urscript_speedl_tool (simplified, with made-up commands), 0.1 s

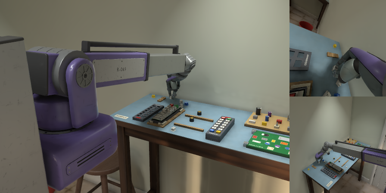R 126 521 1448, 0 100 1, -42 -1 91, 0, tips 15 37 121, 16 63 122, 7 32 75, -8 29 69, -16 31 59. Base. Camera 559, -1 34 94, 100 3 0

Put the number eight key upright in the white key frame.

speedl(in_tool([0.139, -0.176, -0.067, -0.16, -0.14, -0.61]), a=5)
rq_move(255)
set_thumb([0.000, 0.000, 0.000])
set_index([0.000, 0.000, 0.000])
set_middle([0.000, 0.000, 0.000])
set_ring([0.000, 0.000, 0.000])
set_little([0.000, 0.000, 0.000])
set_base([0.000, 0.000, 0.00])
